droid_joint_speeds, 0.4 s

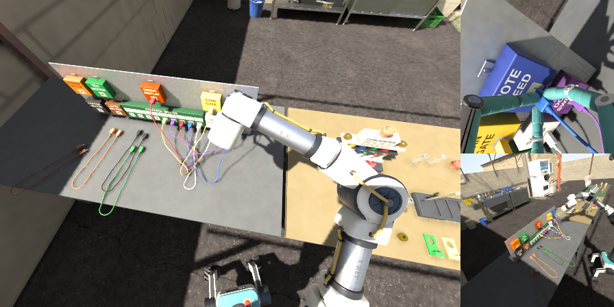R joints 151 25 -105 78 -104 80 69, 857 -117 210, 73 -24 -64, -62 19 -76, 9, tips 0 -4 197, 13 8 199, -12 8 199. Torso joints 85. Base. Camera 400 -16 751, 45 -8 -89, -18 -98 0

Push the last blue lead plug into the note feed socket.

[-0.02, 0.00, 0.00, -0.05, -0.01, -0.03, -0.04, 0.96, 0.000, -0.003, 0.002, -0.001, 0.002, -0.001, 0.000, 0.000, 0.000, 0.000, 0.000, 0.000, 0.000]
